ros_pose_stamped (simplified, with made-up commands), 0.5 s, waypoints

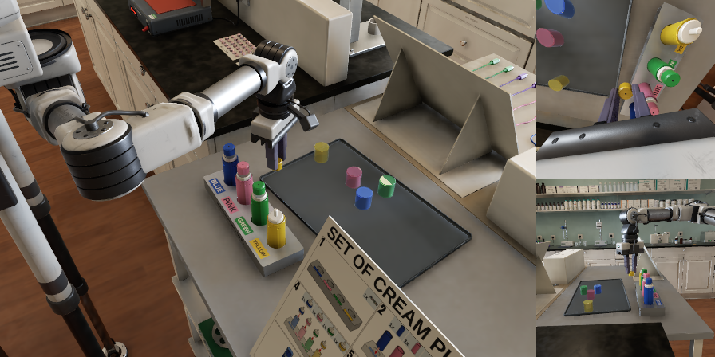R 603 -213 1002, 0 0 -100, -86 -50 0, 23. Base. Camera 226 -892 1654, 34 66 -67, 87 -49 -3
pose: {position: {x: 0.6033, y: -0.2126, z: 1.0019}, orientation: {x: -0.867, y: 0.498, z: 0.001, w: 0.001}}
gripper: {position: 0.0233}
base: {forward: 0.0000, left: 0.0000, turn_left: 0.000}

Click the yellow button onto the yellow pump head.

pose: {position: {x: 0.5477, y: -0.3076, z: 1.0313}, orientation: {x: -0.867, y: 0.498, z: 0.003, w: 0.000}}
gripper: {position: 0.0139}
